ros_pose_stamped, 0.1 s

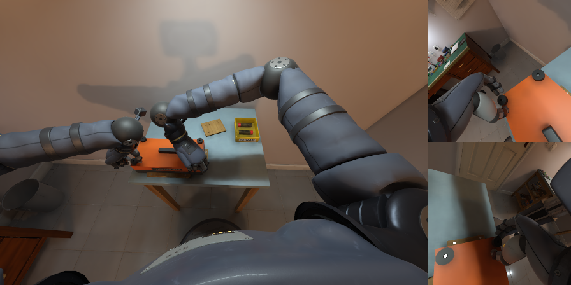R 377 -14 84, 7 4 -100, -83 -56 -8, 34, tips 14 22 124, 24 71 125, 7 71 125, -10 40 66, -21 39 60. L 443 221 85, -3 -7 -100, -31 -95 8, 34, tips 15 -23 124, 24 -71 125, 7 -71 125, -10 -40 66, -22 -39 60. Base. Head -14 55. Camera 120 -17 571, 56 -14 -82, -24 -97 0
right_pose: {position: {x: 0.3767, y: -0.0140, z: 0.0842}, orientation: {x: -0.882, y: 0.469, z: -0.020, w: 0.035}}
right_gripper: {position: 0.0344}
right_thumb: {thumb_x: 0.0144, thumb_y: 0.0218, thumb_z: 0.1244}
right_index: {index_x: 0.0240, index_y: 0.0712, index_z: 0.1252}
right_middle: {middle_x: 0.0067, middle_y: 0.0713, middle_z: 0.1249}
right_ring: {ring_x: -0.0096, ring_y: 0.0399, ring_z: 0.0658}
right_little: {little_x: -0.0215, little_y: 0.0391, little_z: 0.0597}
left_pose: {position: {x: 0.4434, y: 0.2214, z: 0.0849}, orientation: {x: 0.986, y: -0.159, z: -0.007, w: 0.038}}
left_gripper: {position: 0.0335}
left_thumb: {thumb_x: 0.0153, thumb_y: -0.0226, thumb_z: 0.1241}
left_index: {index_x: 0.0238, index_y: -0.0709, index_z: 0.1248}
left_middle: {middle_x: 0.0065, middle_y: -0.0712, middle_z: 0.1249}
left_ring: {ring_x: -0.0099, ring_y: -0.0401, ring_z: 0.0660}
left_little: {little_x: -0.0216, little_y: -0.0388, little_z: 0.0595}
base: {forward: 0.0000, left: 0.0000, turn_left: 0.000}
head: {pan: -0.243, tilt: 0.959}

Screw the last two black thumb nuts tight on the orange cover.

right_pose: {position: {x: 0.3769, y: -0.0142, z: 0.0843}, orientation: {x: -0.882, y: 0.469, z: -0.021, w: 0.035}}
right_gripper: {position: 0.0255}
right_thumb: {thumb_x: 0.0154, thumb_y: 0.0268, thumb_z: 0.1244}
right_index: {index_x: 0.0240, index_y: 0.0671, index_z: 0.1252}
right_middle: {middle_x: 0.0067, middle_y: 0.0673, middle_z: 0.1249}
right_ring: {ring_x: -0.0097, ring_y: 0.0399, ring_z: 0.0657}
right_little: {little_x: -0.0212, little_y: 0.0393, little_z: 0.0591}
left_pose: {position: {x: 0.4433, y: 0.2206, z: 0.0847}, orientation: {x: 0.986, y: -0.160, z: -0.008, w: 0.038}}
left_gripper: {position: 0.0261}
left_thumb: {thumb_x: 0.0153, thumb_y: -0.0266, thumb_z: 0.1241}
left_index: {index_x: 0.0238, index_y: -0.0679, index_z: 0.1248}
left_middle: {middle_x: 0.0066, middle_y: -0.0672, middle_z: 0.1249}
left_ring: {ring_x: -0.0099, ring_y: -0.0401, ring_z: 0.0659}
left_little: {little_x: -0.0211, little_y: -0.0393, little_z: 0.0592}
